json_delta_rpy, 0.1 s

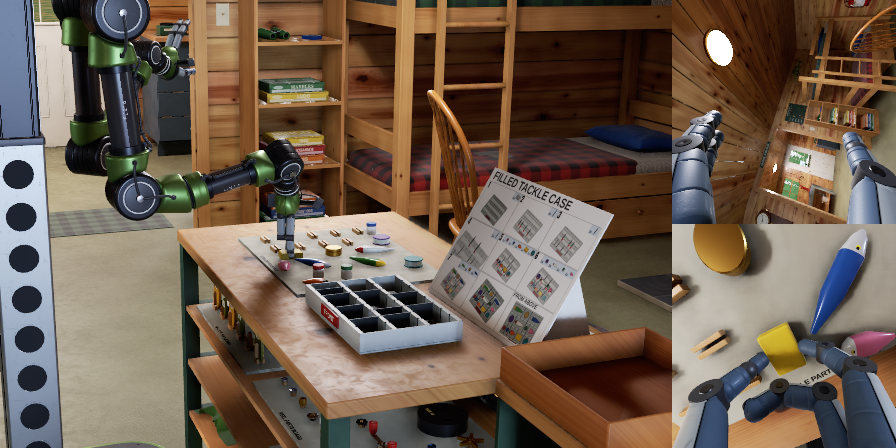R 474 -133 29, 0 -3 -100, -43 -90 3, 9, tips 0 -25 146, 12 24 147, -12 -22 98. L 410 587 432, 64 71 29, 19 22 -96, 126, tips 0 75 145, 12 -74 147, -12 -74 147. Base. Camera -250 -2331 718, 35 90 -26, 93 -36 1

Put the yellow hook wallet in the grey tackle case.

{"right": {"position": {"x": -0.1, "y": 0.0, "z": 4.2}, "grip": 0.00}}
